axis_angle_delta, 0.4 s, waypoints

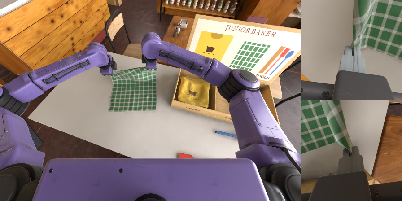R 611 -4 161, 41 0 -91, 91 0 41, 2. L 606 223 122, 41 0 -91, -91 0 -41, 3. Base. Head 0 60. Camera 117 0 640, 50 0 -87, 0 -100 0

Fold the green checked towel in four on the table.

right position: -5.1 0.0 -3.9; rotation: 0.09 1.00 0.03 0.9; gripper: 0.2
left position: -3.8 0.0 -2.7; rotation: -0.05 1.00 0.04 0.4; gripper: 0.5
base: 0.0 0.0 0.0
head: 0.0 -0.2
